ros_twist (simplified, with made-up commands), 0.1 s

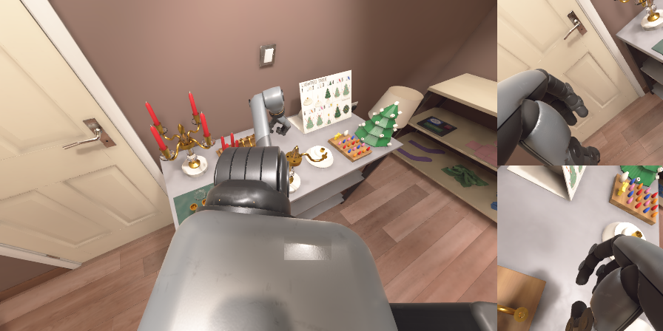R -2 -749 152, 31 1 -95, -89 -36 -29, 10, tips 17 28 107, 26 65 109, 6 44 74, -13 40 66. L 509 101 410, 2 -1 -100, -48 88 -2, 39, tips 17 -19 124, 26 -75 125, 6 -75 125, -13 -40 67. Base. Head -84 50. Camera 58 -77 689, 7 -64 -77, -99 -10 0

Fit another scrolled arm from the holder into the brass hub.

right_twist: {linear: {x: 0.169, y: -0.119, z: -0.110}, angular: {x: -0.12, y: -0.03, z: -0.40}}
right_gripper: {position: 0.010}
right_thumb: {thumb_x: 0.000, thumb_y: 0.000, thumb_z: 0.000}
right_index: {index_x: 0.000, index_y: 0.000, index_z: 0.000}
right_middle: {middle_x: 0.000, middle_y: 0.000, middle_z: 0.000}
right_ring: {ring_x: 0.000, ring_y: 0.000, ring_z: 0.000}
left_twist: {linear: {x: 0.000, y: 0.000, z: 0.000}, angular: {x: 0.00, y: 0.00, z: 0.00}}
left_gripper: {position: 0.039}
left_thumb: {thumb_x: 0.000, thumb_y: 0.000, thumb_z: 0.000}
left_index: {index_x: 0.000, index_y: 0.000, index_z: 0.000}
left_middle: {middle_x: 0.000, middle_y: 0.000, middle_z: 0.000}
left_ring: {ring_x: 0.000, ring_y: 0.000, ring_z: 0.000}
cmd_vel: {linear: {x: 0.000, y: 0.000}, angular: {z: 0.00}}
head: {pan: 0.00, tilt: 0.00}
